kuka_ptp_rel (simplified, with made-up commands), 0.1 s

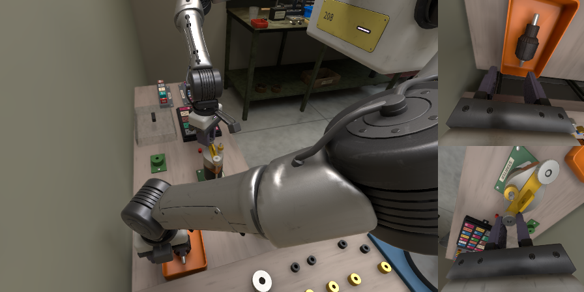R joints 81 14 -115 98 77 -65 -44, 438 -3 167, 0 0 -100, 73 69 0, 21. L joints 79 31 -120 68 -86 53 -54, 589 264 101, 0 0 -100, -100 4 0, 50. Torso joints 525. Base. Camera 542 468 591, -21 -69 -69, -96 27 3

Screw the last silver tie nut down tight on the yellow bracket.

R: PTP_REL {A1 -0.48, A2 0.27, A3 0.50, A4 0.36, A5 -0.48, A6 -0.58, A7 12.83}
R: GRIP(0.0)
L: PTP_REL {A1 -0.03, A2 -0.01, A3 0.00, A4 -0.06, A5 0.01, A6 -0.02, A7 -0.04}
